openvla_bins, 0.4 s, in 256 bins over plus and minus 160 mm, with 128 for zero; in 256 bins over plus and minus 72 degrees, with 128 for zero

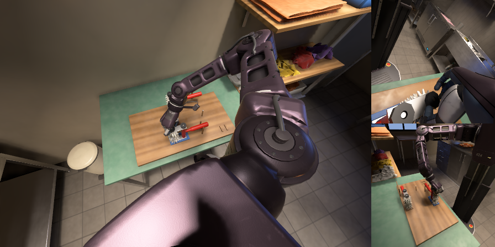R -62 29 622, 0 48 88, -58 72 -39, 20, tips 14 17 90, 14 63 91, 6 36 62, -8 33 55, -18 32 50. Base. Head -39 62. Camera 712, 0 -47 -88

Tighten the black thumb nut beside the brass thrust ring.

128 126 124 129 92 60 66 128 128 128 128 128 128 128 128 128 128 128 129 128 128 128 128 128 128 128 128
